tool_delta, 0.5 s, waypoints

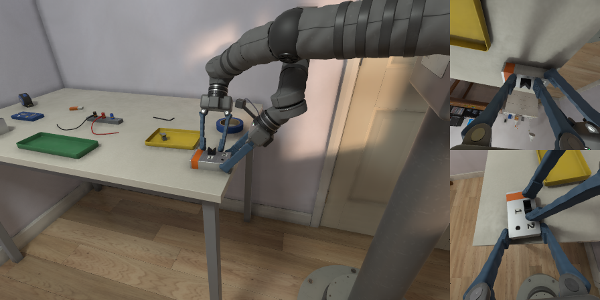R 6 403 642, -63 76 12, 19 0 98, 69. L -46 377 681, -12 83 -54, 98 1 -19, 40. Camera 427, -1 50 87, 100 1 0

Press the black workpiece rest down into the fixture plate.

R505500494499500501523 L497501497499501501501
